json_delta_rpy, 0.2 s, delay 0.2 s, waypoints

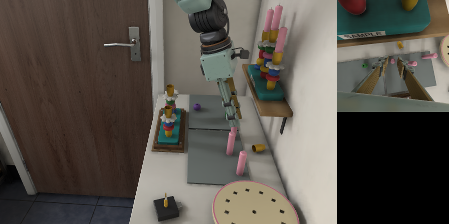R 870 503 100, 33 -9 -94, -26 -97 0, 36. Base. Camera 711 -254 599, -7 84 -54, 100 8 -1

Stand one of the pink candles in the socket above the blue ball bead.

{"arm": {"position": {"x": -0.1, "y": 0.5, "z": -14.0}, "rotation": {"roll": 0.1, "pitch": -0.3, "yaw": 0.2}}, "base": {"forward": 0.4, "left": 0.0, "turn_left": 0.0}}
